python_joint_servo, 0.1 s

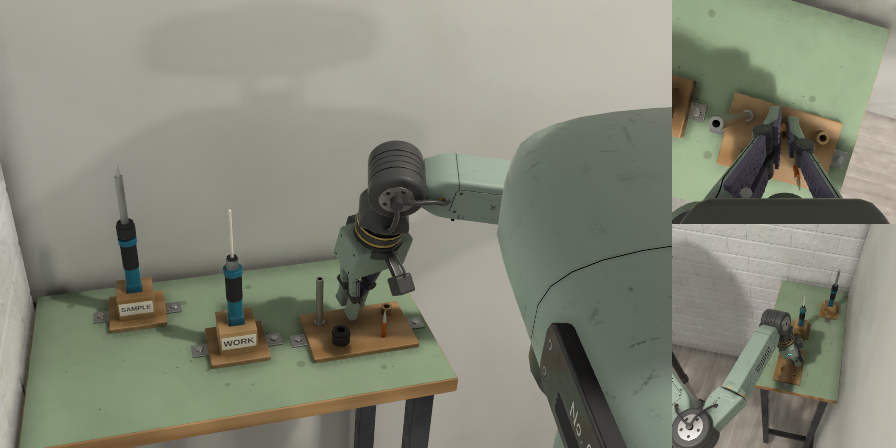R joints 30 89 -82 120 -104 87 -120, 660 247 41, 29 16 -94, 49 -87 0, 6. Torso joints 610. Base. Camera -206 294 692, 85 -2 -52, -1 -100 2
arm.servo_j([0.526, 1.551, -1.436, 2.097, -1.813, 1.527, -2.097])
arm.gripper.move(0.006)
torso.move(0.610)
base.move(0.000, 0.000, 0.000)

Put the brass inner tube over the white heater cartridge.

arm.servo_j([0.520, 1.586, -1.386, 2.085, -1.759, 1.553, -2.104])
arm.gripper.move(0.000)
